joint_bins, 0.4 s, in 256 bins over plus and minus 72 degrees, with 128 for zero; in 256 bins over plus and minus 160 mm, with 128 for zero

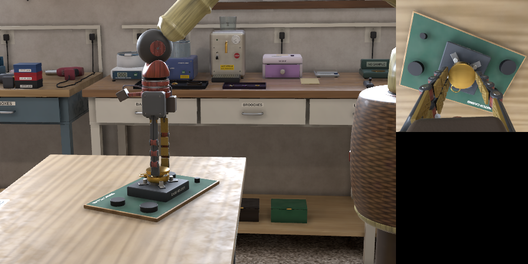R joints -41 42 25 67 1 45 -160, 564 465 82, 0 1 -100, -35 94 1, 55. Torso joints 303. Camera -165 1702 492, 44 -87 -23, -90 -44 -2

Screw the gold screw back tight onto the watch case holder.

128 129 128 128 128 128 128 87 128
